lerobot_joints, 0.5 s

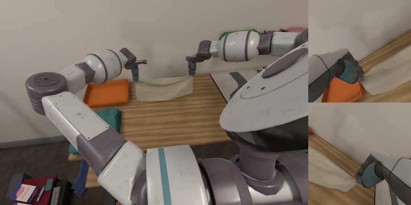R joints 131 30 -117 87 69 -52 67, 891 -88 1001, 0 -1 -100, 100 4 0, 0, tips 20 49 153, 31 63 155, 5 56 152. L joints 130 49 -115 89 72 -49 51, 882 306 1007, 0 0 -100, -100 -2 0, 0, tips 22 -48 155, 31 -65 156, 7 -58 153. Torso joints 454. Base. Camera -30 212 1660, 71 -1 -71, -8 -99 -6
{"right_j1.pos": 130.8, "right_j2.pos": 30.0, "right_j3.pos": -116.8, "right_j4.pos": 87.3, "right_j5.pos": 68.7, "right_j6.pos": -52.5, "right_j7.pos": 67.1, "right_grip.pos": 0, "right_thumb_x.pos": 19.6, "right_thumb_y.pos": 48.5, "right_thumb_z.pos": 152.8, "right_index_x.pos": 30.5, "right_index_y.pos": 62.5, "right_index_z.pos": 154.9, "right_middle_x.pos": 5.5, "right_middle_y.pos": 55.8, "right_middle_z.pos": 152.3, "left_j1.pos": 130.4, "left_j2.pos": 49.2, "left_j3.pos": -115.0, "left_j4.pos": 88.7, "left_j5.pos": 71.7, "left_j6.pos": -49.4, "left_j7.pos": 50.9, "left_grip.pos": 0, "left_thumb_x.pos": 22.0, "left_thumb_y.pos": -47.8, "left_thumb_z.pos": 154.6, "left_index_x.pos": 30.7, "left_index_y.pos": -64.9, "left_index_z.pos": 155.6, "left_middle_x.pos": 6.5, "left_middle_y.pos": -58.5, "left_middle_z.pos": 153.0, "t1.pos": 453.6, "forward.pos": 0.0, "left.pos": 0.0, "turn_left.pos": 0.0}

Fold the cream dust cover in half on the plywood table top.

{"right_j1.pos": 130.8, "right_j2.pos": 30.0, "right_j3.pos": -116.8, "right_j4.pos": 87.3, "right_j5.pos": 68.6, "right_j6.pos": -52.5, "right_j7.pos": 67.2, "right_grip.pos": 0, "right_thumb_x.pos": 26.2, "right_thumb_y.pos": 84.9, "right_thumb_z.pos": 135.4, "right_index_x.pos": 27.8, "right_index_y.pos": 35.2, "right_index_z.pos": 141.9, "right_middle_x.pos": 7.0, "right_middle_y.pos": 48.5, "right_middle_z.pos": 147.8, "left_j1.pos": 130.4, "left_j2.pos": 49.2, "left_j3.pos": -115.0, "left_j4.pos": 88.7, "left_j5.pos": 71.7, "left_j6.pos": -49.4, "left_j7.pos": 50.9, "left_grip.pos": 0, "left_thumb_x.pos": 26.5, "left_thumb_y.pos": -90.0, "left_thumb_z.pos": 134.3, "left_index_x.pos": 27.8, "left_index_y.pos": -35.3, "left_index_z.pos": 141.7, "left_middle_x.pos": 6.7, "left_middle_y.pos": -50.5, "left_middle_z.pos": 148.4, "t1.pos": 453.6, "forward.pos": 0.0, "left.pos": -0.1, "turn_left.pos": 0.0}
